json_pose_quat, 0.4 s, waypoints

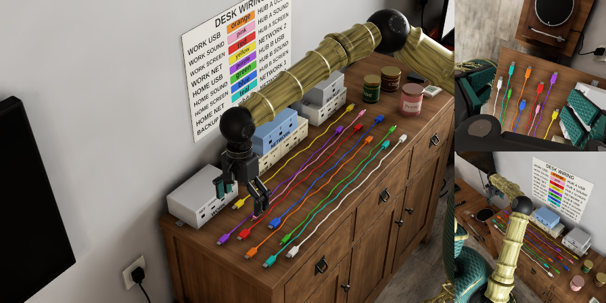R 583 434 194, -7 8 -99, 100 1 -7, 112. Camera -136 1241 1211, 54 -57 -62, -76 -65 -6
{"arm": {"position": [0.583, 0.434, 0.194], "rotation": [0.052, -0.705, -0.708, -0.003], "gripper": 0.112}}

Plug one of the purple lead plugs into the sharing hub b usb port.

{"arm": {"position": [0.601, 0.423, 0.194], "rotation": [-0.002, -0.700, -0.714, -0.002]}}
